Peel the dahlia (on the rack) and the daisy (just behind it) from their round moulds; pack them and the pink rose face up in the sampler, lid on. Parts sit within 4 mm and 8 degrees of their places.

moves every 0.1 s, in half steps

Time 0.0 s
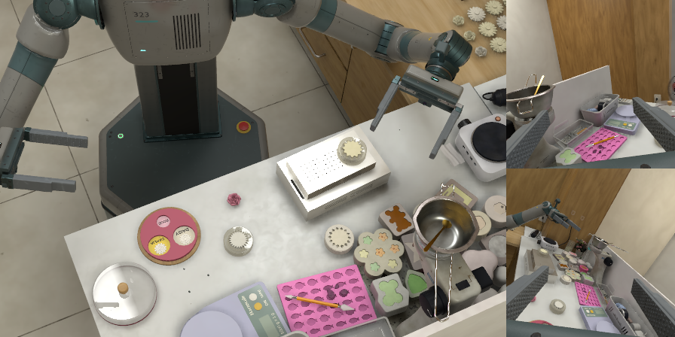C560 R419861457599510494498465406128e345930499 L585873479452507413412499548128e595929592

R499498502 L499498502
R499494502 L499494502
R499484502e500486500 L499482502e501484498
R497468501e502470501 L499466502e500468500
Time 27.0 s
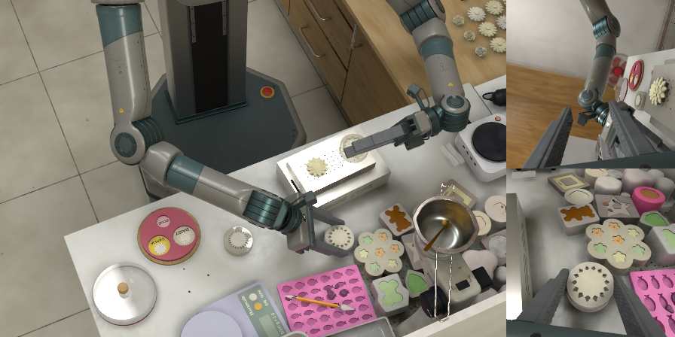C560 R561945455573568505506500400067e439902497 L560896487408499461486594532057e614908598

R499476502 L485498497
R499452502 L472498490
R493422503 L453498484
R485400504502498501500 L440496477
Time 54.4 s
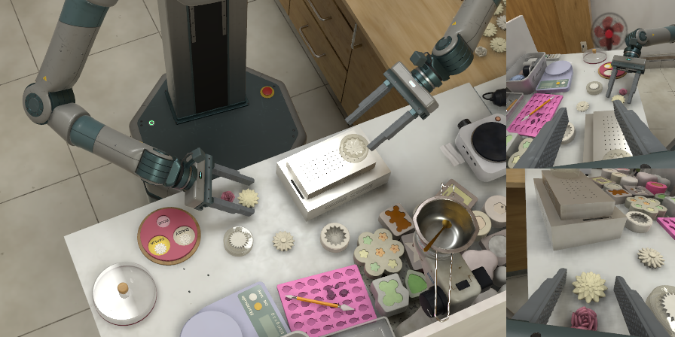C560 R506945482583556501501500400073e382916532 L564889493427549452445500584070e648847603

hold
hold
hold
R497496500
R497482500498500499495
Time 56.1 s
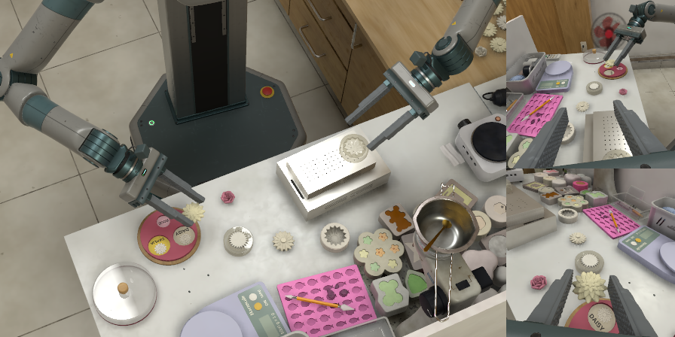C560 R471925460576556467460501408054e359903539 L564889493427549452445500584070e648847603

R380482428499542502500
R410512447499532502500
R445542466500520500500
R474554484
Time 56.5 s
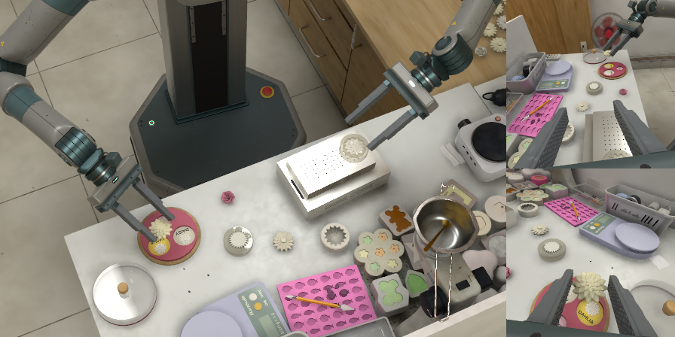C560 R455926449568556453443500418054e354901545 L564889493427549452445500584070e648847603

R489548495
R496532502
hold
hold
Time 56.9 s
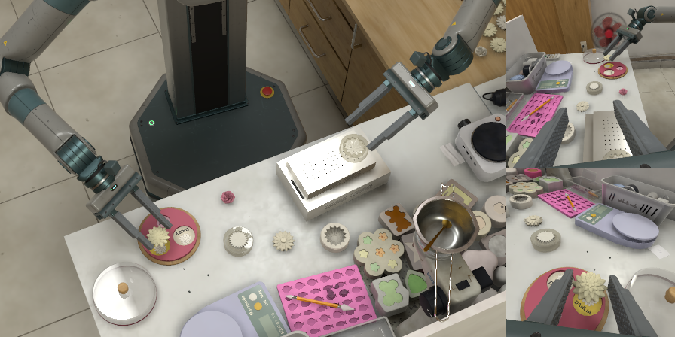C560 R454932449568556452442500419054e355903547 L564889493427549452445500584070e648847603

hold
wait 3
R502498501
hold
hold
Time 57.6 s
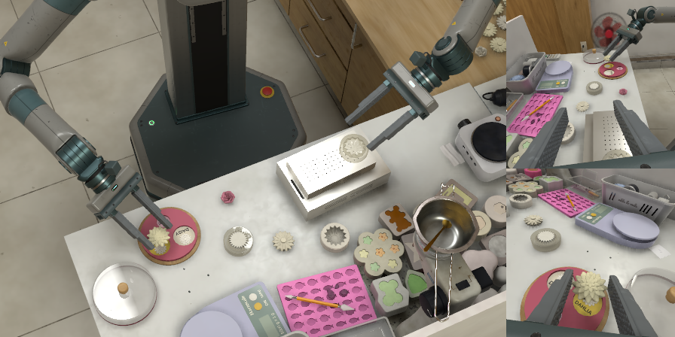C560 R454932449568556452442500419054e355903547 L564889493427549452445500584070e648847603

hold
R499508502
R497520500
R496532499
R496536499
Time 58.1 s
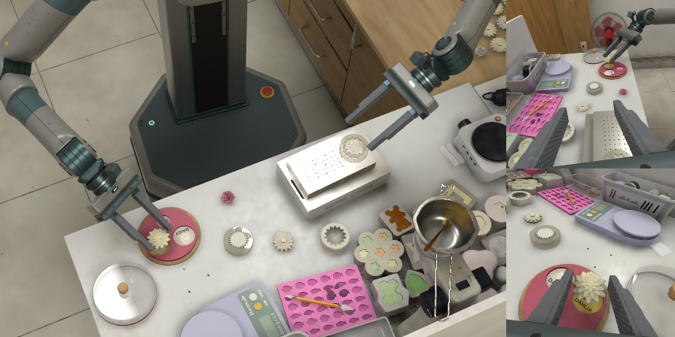C560 R454935448568556452442500419054e356904548 L564889493427549452445500584070e648847603

R497534500
R499530502
R499522502
R499514502
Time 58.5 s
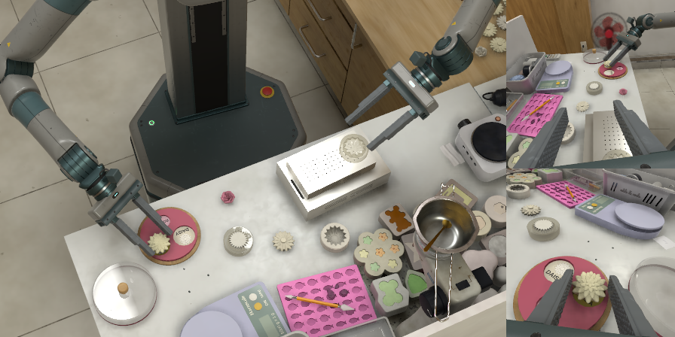C560 R453941448568556452442500419054e357905549 L564889493427549452445500584070e648847603

R499508502
hold
hold
hold
R499498502500500500510
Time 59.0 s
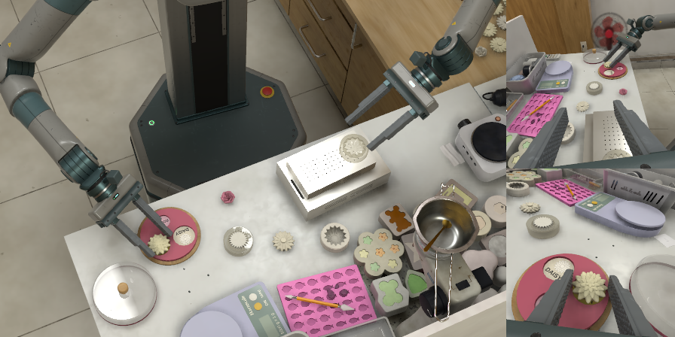C560 R453942448568556452442500419054e357905549 L564889493427549452445500584070e648847603

hold
hold
hold
R499490502
R499474502
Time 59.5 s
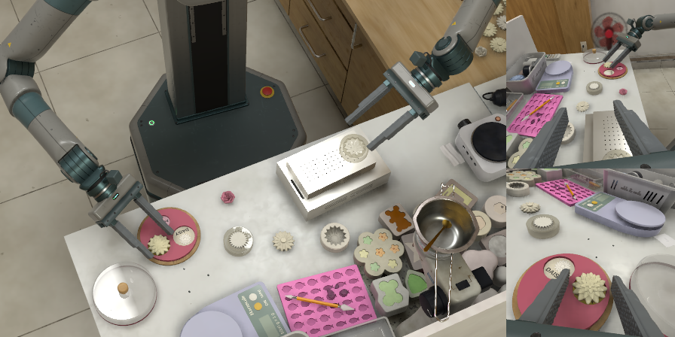C560 R453942448568556452442500419064e357905549 L564889493427549452445500584070e648847603

R508452503
R522430503500496500500
R557434506500490500500
R601458510500480500500
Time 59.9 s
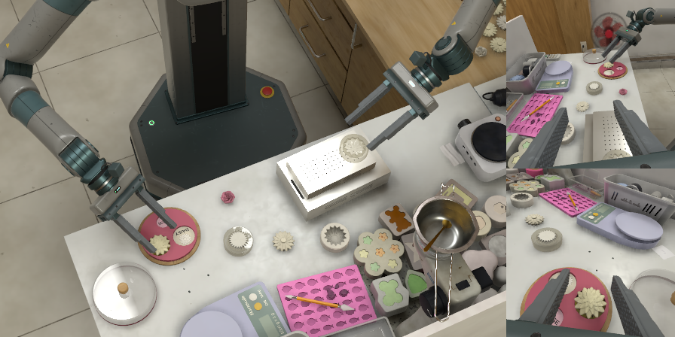C560 R457932449568556453443500417064e357904546 L564889493427549452445500584070e648847603

R634486514500474500500
R652500514500470500500
R655504516500468500500
R657506517500468500500
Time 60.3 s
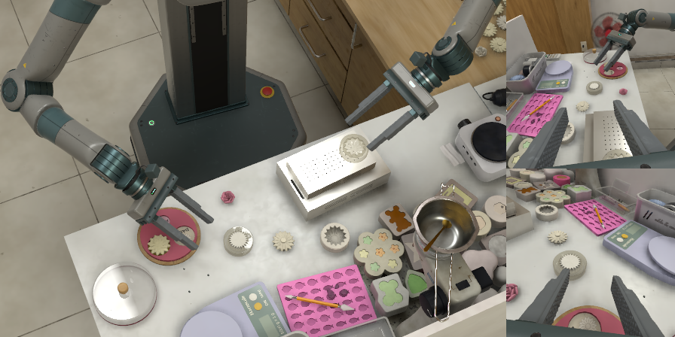C560 R478931450574556463456500410064e372910533 L564889493427549452445500584070e648847603

R655506519498468499500
R657506517498468499500
R642504517500470500500
R620502513500476500500
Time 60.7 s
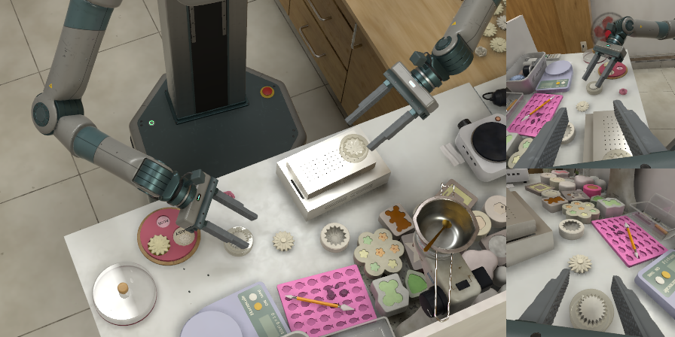C560 R509933453580556480476500403064e391914521 L564889493427549452445500584070e648847603

R582502511500484500500
R543500508
R514498505500496500500
hold
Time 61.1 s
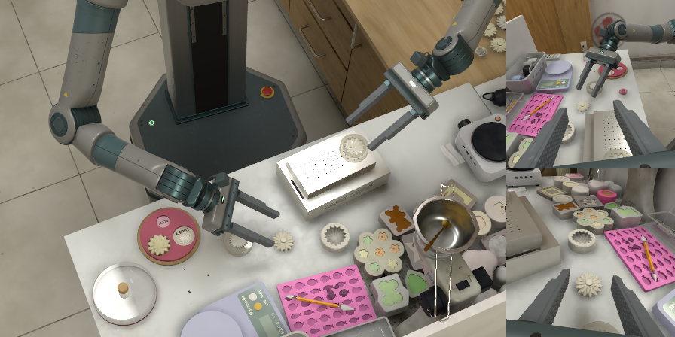C560 R519934455582556486483500401064e399914516 L564889493427549452445500584070e648847603

hold
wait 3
R497498500
R496498499
hold
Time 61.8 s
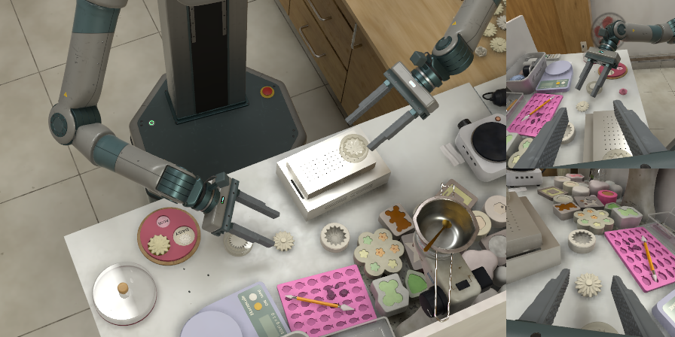C560 R519934455582556486483500401064e399914516 L564889493427549452445500584070e648847603

hold
hold
R509508501500500500510
R520520499
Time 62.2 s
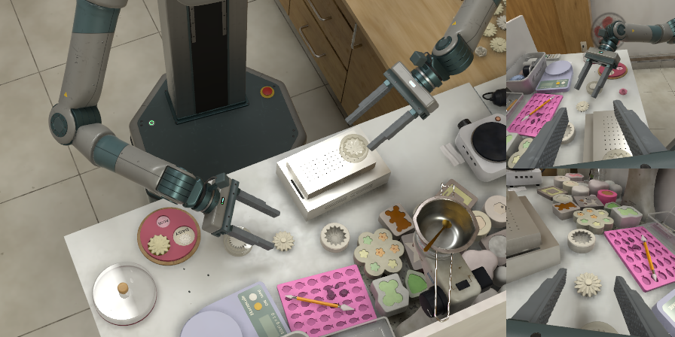C560 R520934455582556486483500401074e400914516 L564889493427549452445500584070e648847603

R532534496
R536542494
R532542496
R521538498
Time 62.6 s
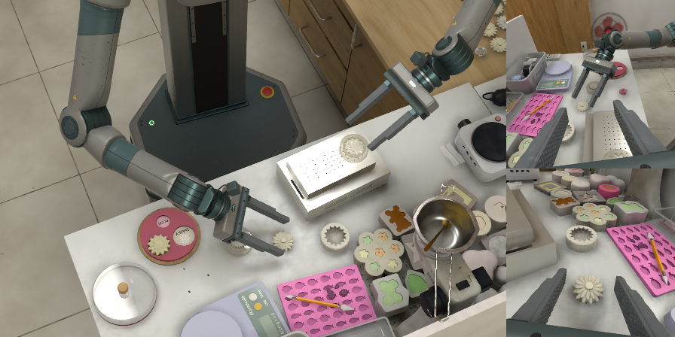C560 R526941453582556486483500401074e405916516 L565889493427549452445500584070e648847603

R513530499
R504524501
R502512501
hold
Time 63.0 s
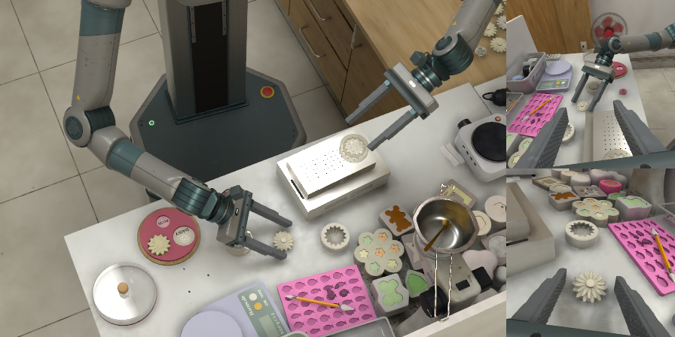C560 R527945453582556486483500401074e407917517 L564889493427549452445500584070e648847603

hold
hold
R497498500500500500475
hold
hold
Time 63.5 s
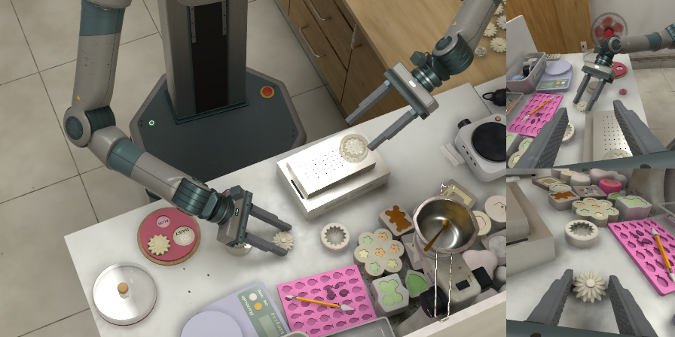C560 R527945453581556486483500401054e407917517 L564889493427549452445500584070e648847603

hold
R499490502
R499474502
R499452502e504494491
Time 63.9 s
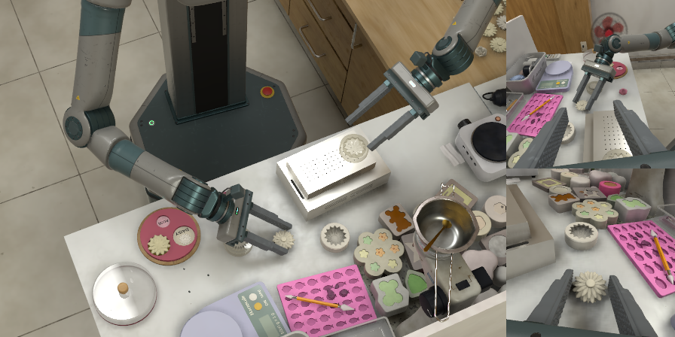C560 R527943453581556486483500401054e407917517 L564889493427549452445500584070e648847603

R497430500
R480422503
R449426503500502500500
R412444504
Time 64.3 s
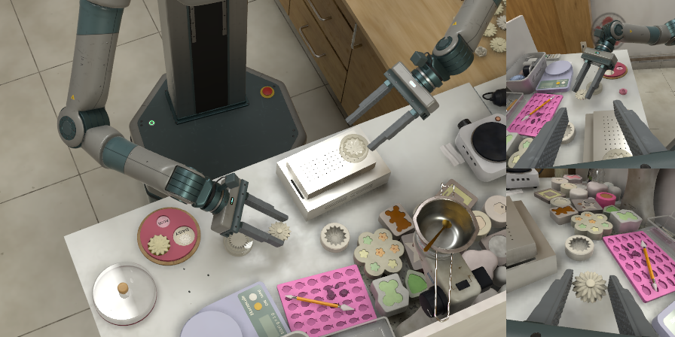C560 R523931453581557485482500402054e405915514 L565889493427549452445500584070e648847603

R381468507500504497500
R362484508500504497500
R354494510501504498500
R352496509500506500500
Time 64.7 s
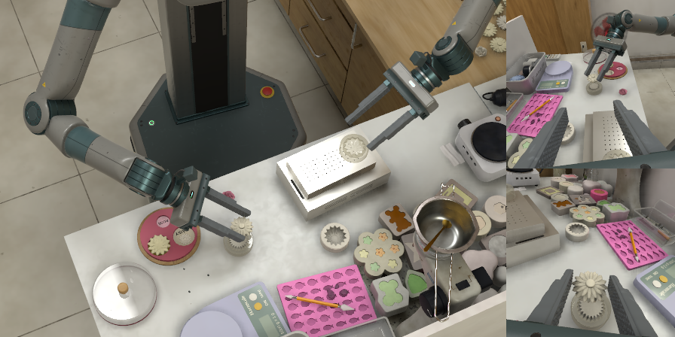C560 R499928454581556483479500402054e385910520 L564889493427549452445500584070e648847603

R351498508500506500500e386460554
R355500508
R361502507500504500500
R388510507500504500500
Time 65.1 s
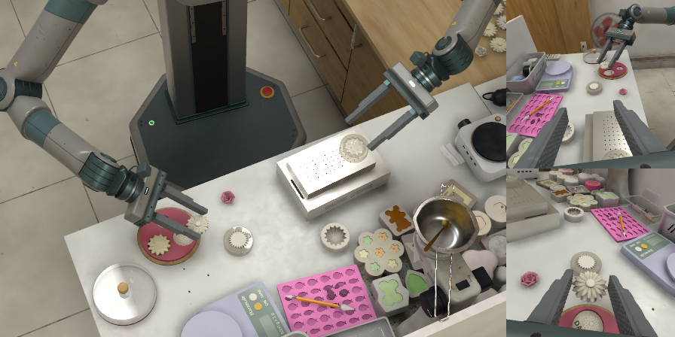C560 R474928455581556480476500403054e365903530 L564889493427549452445500584070e648847603

R429522504
R467526501
hold
hold
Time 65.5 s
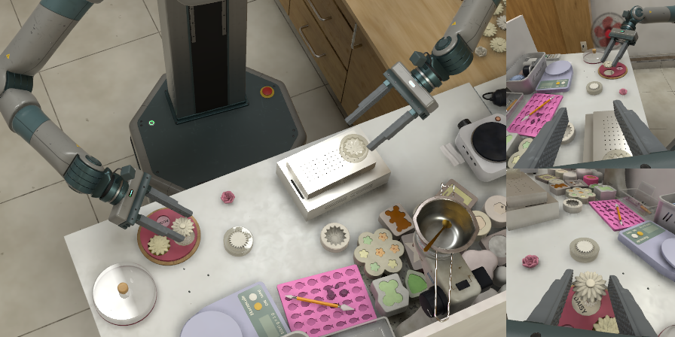C560 R468932455580556480476500403054e359900534 L564889493427549452445500584070e648847603

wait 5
R500498503
hold
hold
R500510503
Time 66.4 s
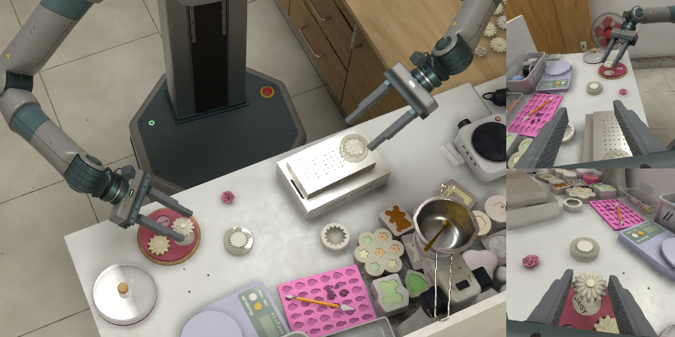C560 R468932456580556480475500403054e359900534 L564889493427549452445500584070e648847603

R499522502
R499534502
R499538502
R499534502
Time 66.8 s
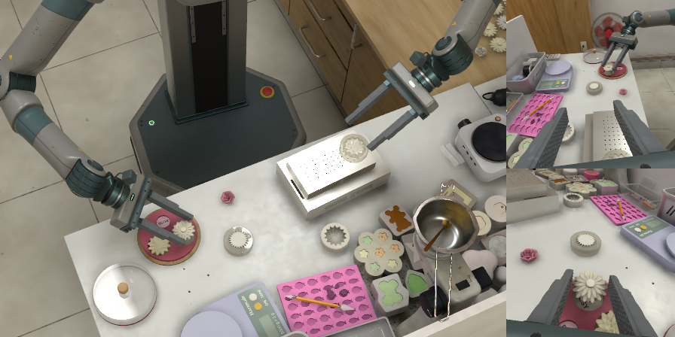C560 R468938456580556480476500403054e361902536 L564889493427549452445500584070e648847603

R499528502
R499522502
R499516502
hold
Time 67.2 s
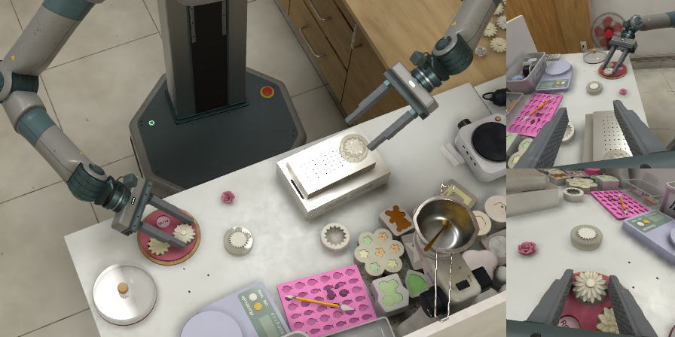C560 R468942456580556480476500403054e362904537 L564889493427549452445500584070e648847603

hold
hold
R500500500500500500510
hold
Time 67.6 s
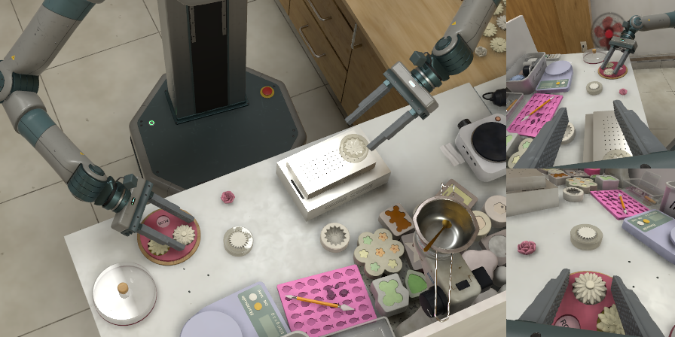C560 R468942456580556480476500403064e362904537 L564889493427549452445500584070e648847603

R500496500
R500484503
R499464504
R506440512500502500500
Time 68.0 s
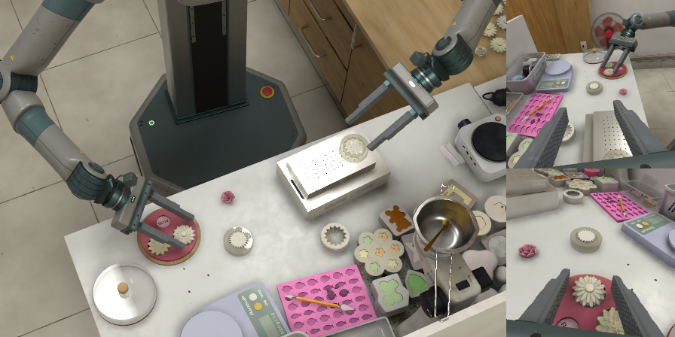C560 R468939456580556480475500403064e361903536 L564889493427549452445500584070e648847603

R515430528500504500500
R536448560500510503500e495504518
R555474592502516504500e512534542
R572496614502520504500e534562566
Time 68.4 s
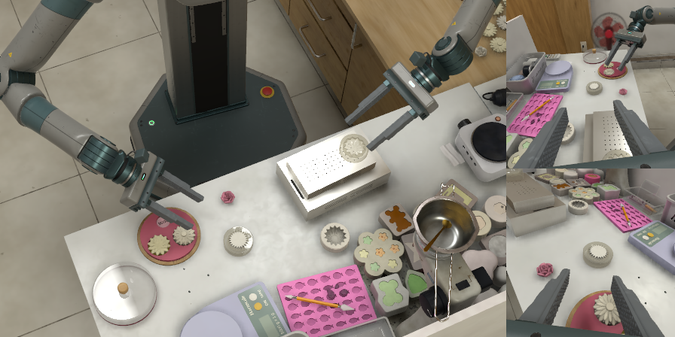C560 R475932467578558475469500405064e360903539 L564889493427549452445500584070e648847603

R574504618502522504500e554576577
R564504604502518504500
R549504581502516504500
R529502550
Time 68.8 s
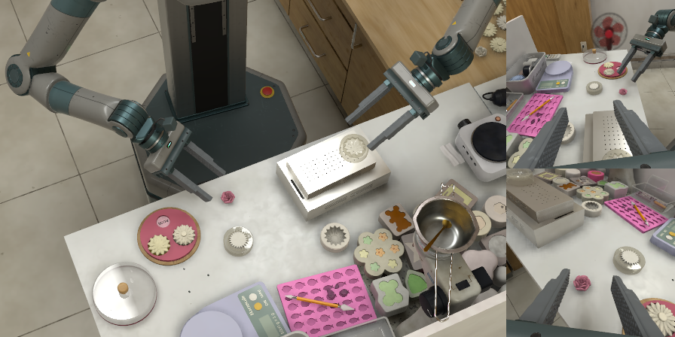C560 R485932483573560467459500409064e368915551 L564889493427549452445500584070e648847603

hold
hold
hold
hold
hold
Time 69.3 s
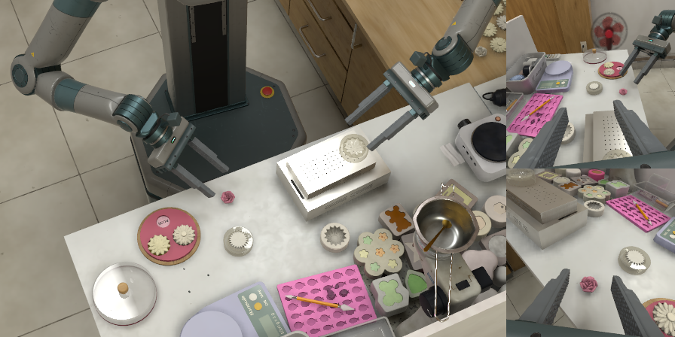C560 R486933485572560467458500409064e371917554 L564889493427549452445500584070e648847603

R508510496498500499492
R517522493
R528536488
R532542486500500500500
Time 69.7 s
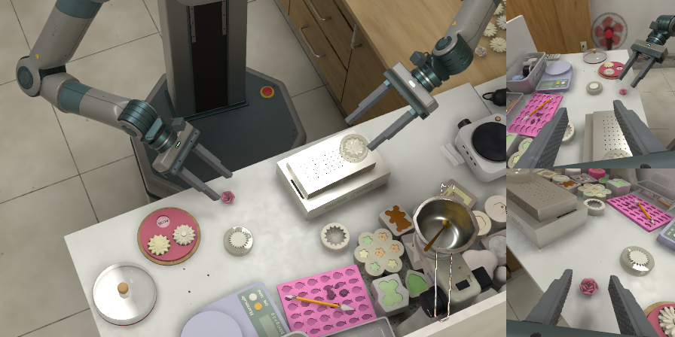C560 R490937483573560466458500409056e374919554 L564889493427549452445500584070e648847603

R528544488
R520540492
R511530495
R507522497
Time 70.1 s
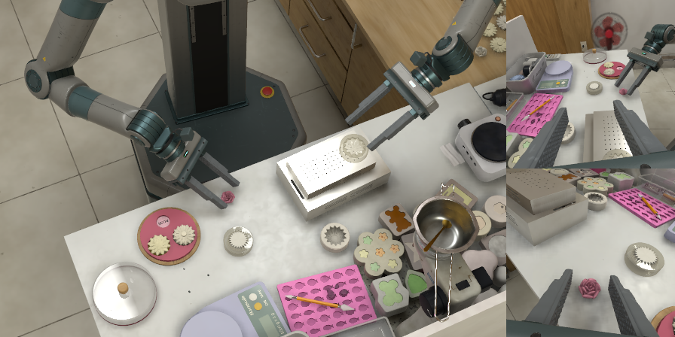C560 R494944482573560467458500409056e378922554 L564889493427549452445500584070e648847603

hold
hold
R497500500
hold
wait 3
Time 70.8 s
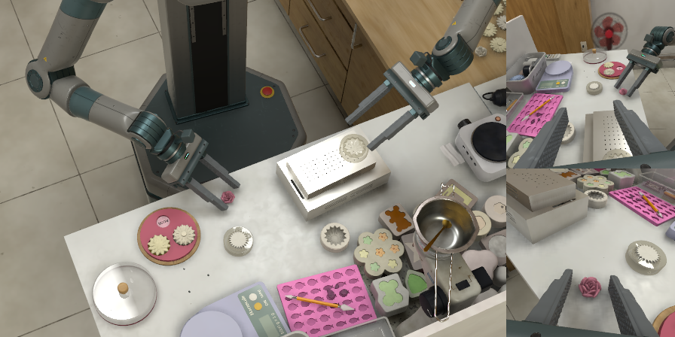C560 R494945482573560466458500409056e379922555 L564889493427549452445500584070e648847603

R497498500
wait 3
R499498502500500500471
hold
hold
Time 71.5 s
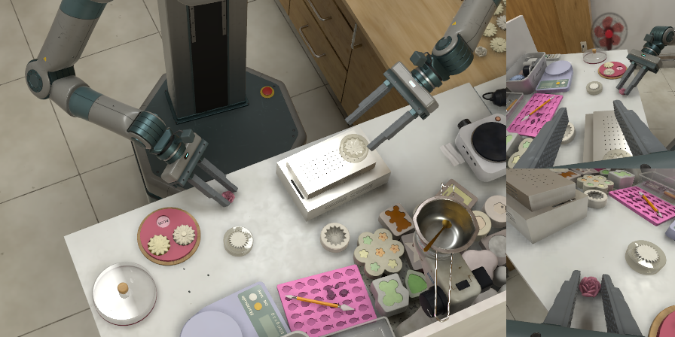C560 R494945482572560467458500409032e379922555 L564889493427549452445500584070e648847603

hold
hold
R497484500
R497468500
R496446499
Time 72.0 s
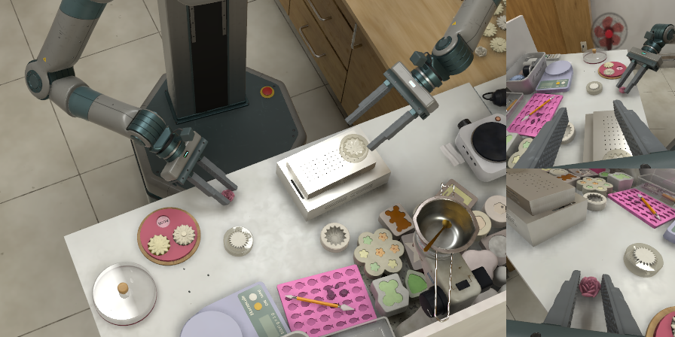C560 R493942482572560466458500409032e379922554 L564889493427549452445500584070e648847603

R492434497
R466438486500502500500
R434450473500506500500
R404468459500508500500
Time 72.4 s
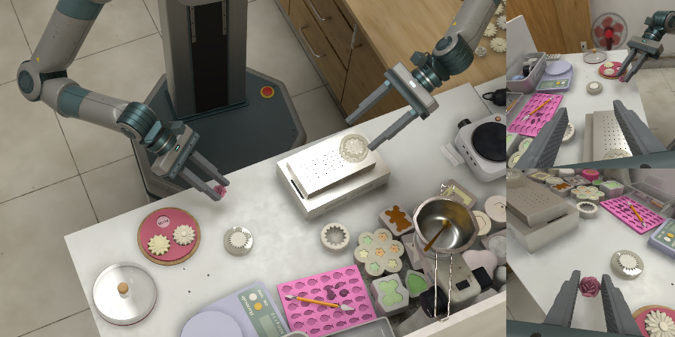C560 R487932478572561465456500410032e375919550 L564889493427549452445500584070e648847603

R387482452500510500500
R380492448498510499500
R379496447498510499500
R386502450498510499500
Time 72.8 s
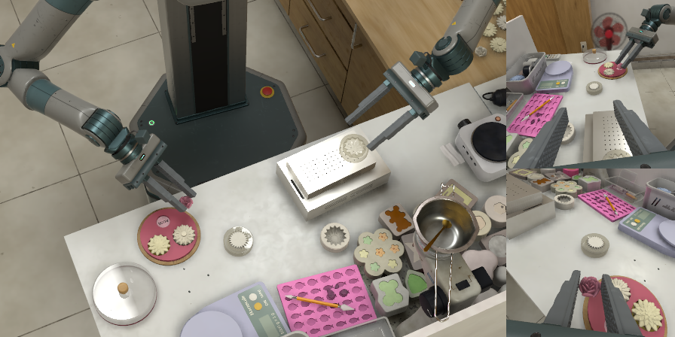C560 R466931469570560461451500413032e359908551 L564889493427549452445500584070e648847603

R397508455500510500500
R429518469500508500500
R461524482
R486520495
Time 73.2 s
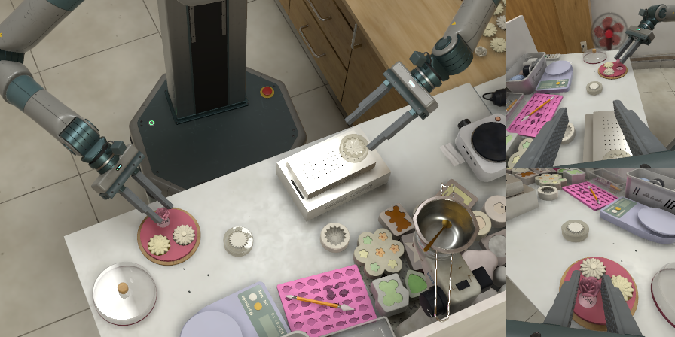C560 R455934464568560458448500415032e351901554 L564889493427549452445500584070e648847603

hold
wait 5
R500500503
hold
hold
